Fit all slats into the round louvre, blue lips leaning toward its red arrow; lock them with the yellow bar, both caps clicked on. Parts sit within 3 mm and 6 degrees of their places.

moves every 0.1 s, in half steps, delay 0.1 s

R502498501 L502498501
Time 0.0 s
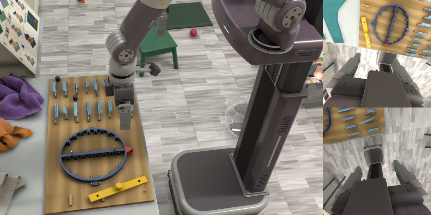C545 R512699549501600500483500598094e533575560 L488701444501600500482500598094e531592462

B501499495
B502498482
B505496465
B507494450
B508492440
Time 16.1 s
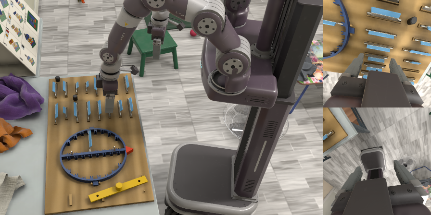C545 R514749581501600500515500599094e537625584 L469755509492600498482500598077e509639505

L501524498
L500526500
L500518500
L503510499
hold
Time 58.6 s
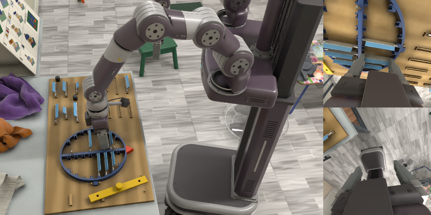C545 R514749581501600500515500599094e537625584 L469760471509600501483500599079e505648480

hold
hold
hold
hold
hold
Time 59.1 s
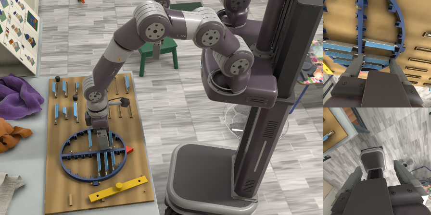C545 R514749581501600500515500599094e537625584 L469760471509600501483500599077e505648480

hold
L503490502
L505480503
L505472503
L505466507
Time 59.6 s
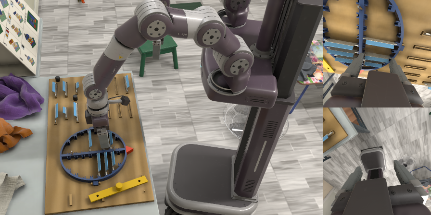C545 R514749581501600500515500599094e537625584 L469756471509600501483500599077e507645481

L507472532
L512482560500500504500
L518490593499500506500
L526494620500500509500
L527498635500500509500
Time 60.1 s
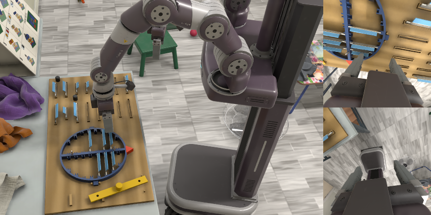C545 R514749581501600500515500599094e537625584 L473752490504600500483501598077e511638493

L528498638500500509500
L529498636500500509500
L529498636501500507500
L528498633502500508500
L527502626502500508500
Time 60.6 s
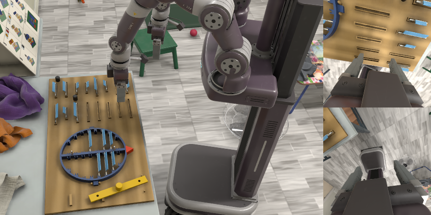C545 R514749581501600500515500599094e537625584 L480752527496600498483501598077e517636516

L521506604502500505500
L516510578502500505500
L509514544
L506514517
L502508505
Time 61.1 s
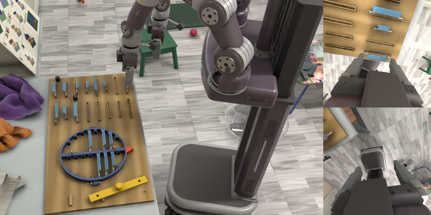C545 R514749581501600500515500599094e537625584 L484755544492600498482501598077e520639527

L502504501
hold
hold
hold
L501512498500500504500
L503524499500500509500
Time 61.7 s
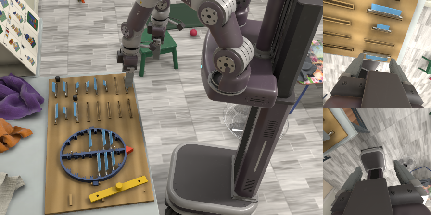C545 R514749581501600500515500599094e537625584 L484757544490600498482500598077e520640527

L503524502500500509500
L502518501
L503510499
hold
hold
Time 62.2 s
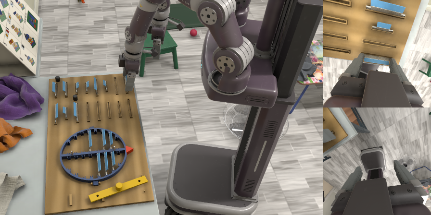C545 R514749581501600500515500599094e537625584 L484762545487599498482500598077e519643529

hold
L501498498500500500487
hold
hold
L502500501500500500492
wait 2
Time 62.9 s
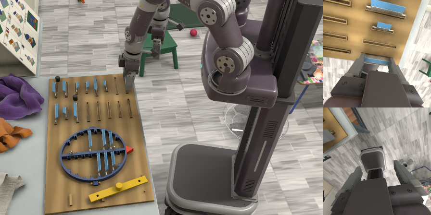C545 R514749581501600500515500599094e537625584 L484761544487599498482500598069e519643529

L503484499
L501468498
L499454490
L494448474499500497500
L487456442500498496500
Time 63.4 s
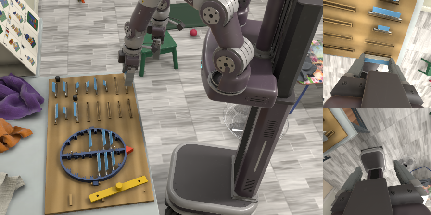C545 R514749581501600500515500599094e537625584 L483751541488599498482500598069e522636525

L477472411500498496500
L471488389500500496500
L466496377498500495500
L466498373499500493500
L468500374499500493500
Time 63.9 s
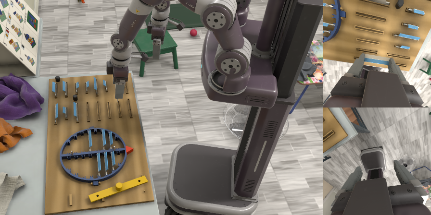C545 R514749581501600500515500599094e537625584 L474749510494600500482498598069e517634506

L468500374498500495500
L466500373497500494500
L469500377497500494500
L470502382498500495500
L476512404498500496500
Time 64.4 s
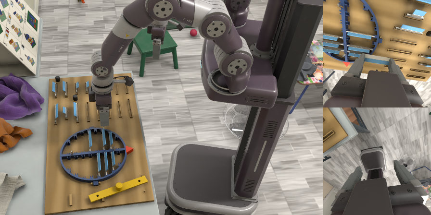C545 R514749581501600500515500599094e537625584 L466749480499600501482499598069e511639487

L482520430498500496500
L490526460
L496526482
L500518496
L502508501
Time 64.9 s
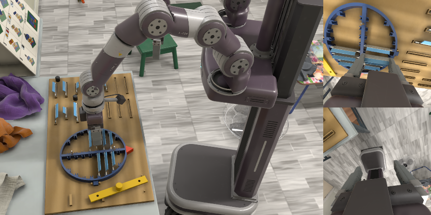C545 R514749581501600500515500599094e537625584 L463755470501600500482500598069e507646481

hold
hold
L502498501
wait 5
L502500501
L503504502501500498500
L503508502502500497500
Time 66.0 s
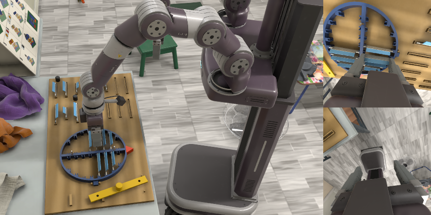C545 R514749581501600500515500599094e537625584 L463757470502600501482500598069e506646481

L503508499
L503506499
L503506499
L503508502
L505508503
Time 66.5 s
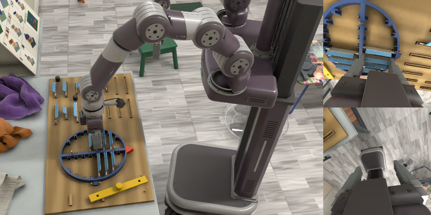C545 R514749581501600500515500599094e537625584 L463759470502600501482500598069e505648480

L505506503
hold
hold
hold
L505498503500498500510
L505498503500498500508
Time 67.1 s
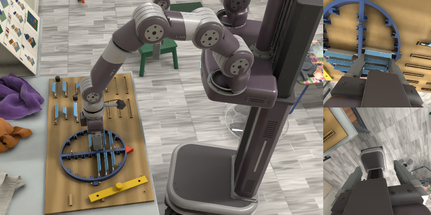C545 R514749581501600500515500599094e537625584 L463760470502600501482500598070e505649480

hold
L502498501
hold
hold
hold
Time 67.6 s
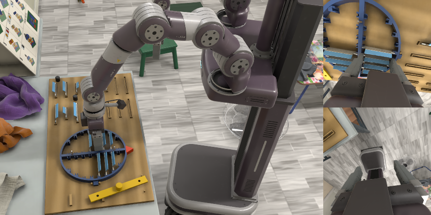C545 R514749581501600500515500599094e537625584 L464760470502600501482500598077e505649480

hold
L502488501
L502478501
L501468503
L501466507
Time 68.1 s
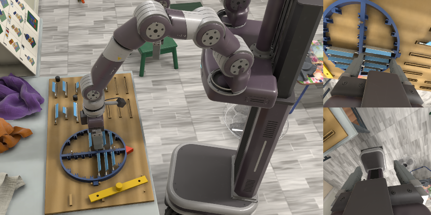C545 R514749581501600500515500599094e537625584 L463757470502600501482500598077e506646481

L495472529
L486480557499500502500
L480490588500502504500
L475496612500502504500
L472498622500500504500
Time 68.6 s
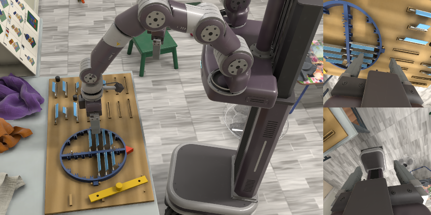C545 R514749581501600500515500599094e537625584 L459752488500600500482500598077e506644492

L470498626501500507500
L470498626501500507500
L470498626501500507500
L469498623501500507500
L472500618502500505500
